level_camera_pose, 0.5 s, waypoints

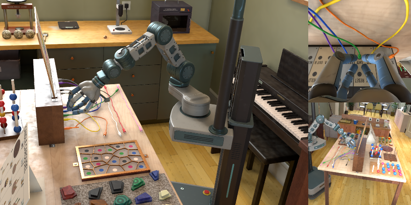R -325 827 1514, -67 72 -20, -28 -49 -82, 23, tips 0 -22 158, 22 0 158, 0 21 158, -20 0 157. Base. Camera 925, 3 45 89, 100 -7 0
R419707629433572480472451418023t500500500i500500500m500500500r500500500 B500500500

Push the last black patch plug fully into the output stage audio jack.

R430700632444575463495453412023
